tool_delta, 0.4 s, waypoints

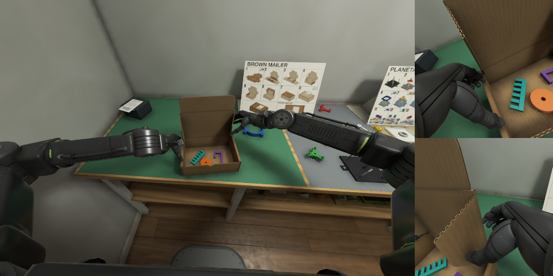R 99 393 436, -76 64 -11, -20 -7 98, 57, tips 13 4 104, 18 73 105, 3 73 106, -11 74 102, -24 75 92. L -108 444 343, 32 95 3, 14 -2 -99, 70, tips 15 2 105, 19 -81 106, 4 -79 106, -11 -81 102, -23 -80 90. Base. Head 2 47. Camera 527, 0 73 68, 100 0 0

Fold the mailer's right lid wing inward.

R502502502500500500489t501506500i500495500m500495500r500495500l500496500 L496500518500499499485t498492501i498504501m500500500r500501500l500500500 B500500500
